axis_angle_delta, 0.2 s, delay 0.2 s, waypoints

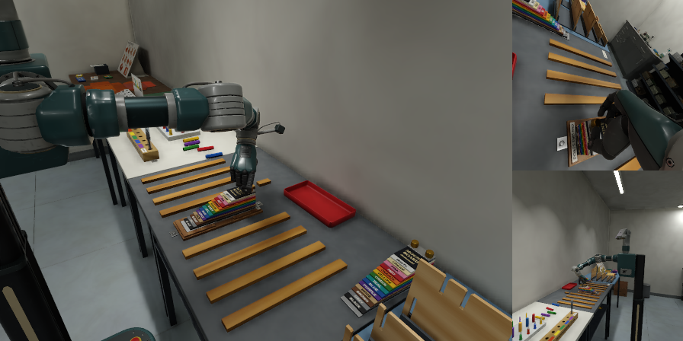R 544 -96 85, -1 -1 -100, -59 -80 1, 11, tips 17 28 107, 18 66 108, 6 43 74, -10 40 66, -21 39 59. Base. Camera 119 -808 598, 47 74 -47, 85 -53 0

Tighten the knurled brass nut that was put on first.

position: 0.0 0.0 0.0; rotation: -0.20 0.25 -0.95 0.8; gripper: 0.2; thumb: 0.0 0.5 0.0; index: 0.0 -0.9 0.0; middle: 0.0 0.0 0.0; ring: 0.0 0.0 0.0; little: 0.0 0.0 0.0
base: 0.0 0.1 0.0
